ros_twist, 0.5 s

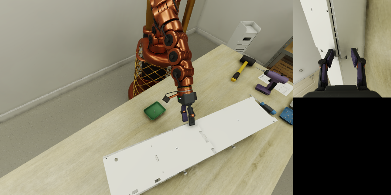R 739 162 903, 67 27 -69, -64 -26 -72, 48. Camera 1049 -35 1475, -59 -1 -81, -10 99 6

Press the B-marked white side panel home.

twist: {linear: {x: 0.000, y: 0.001, z: -0.001}, angular: {x: 0.00, y: 0.00, z: 0.00}}
gripper: {position: 0.048}
